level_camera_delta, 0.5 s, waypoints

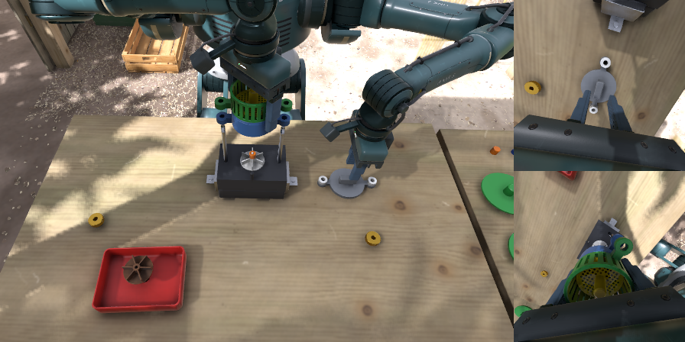R 3 418 430, 0 100 -1, -69 0 72, 78. L 221 577 426, 0 100 1, 1 -1 100, 32. Base. Camera 640, 2 81 58, 100 -2 0

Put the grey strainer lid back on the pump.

R499517501500500500490 L498541499
